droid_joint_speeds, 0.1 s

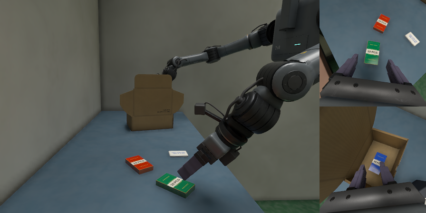R joints 66 41 -78 68 -46 2 -119, 669 -225 127, 40 44 -81, 75 -66 1, 40. L joints 65 61 -95 68 -27 20 -118, 601 436 82, 47 -42 -77, -65 -76 1, 81. Torso joints 487. Base. Camera 723 914 325, -6 -98 -18, -100 6 3

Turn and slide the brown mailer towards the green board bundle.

[0.31, -0.13, -0.39, -0.52, -0.41, 0.97, -1.15, 0.57, 0.00, 0.00, 0.00, -0.01, 0.00, 0.00, 0.00, 0.14, 0.000, 0.000, 0.000, 0.00]
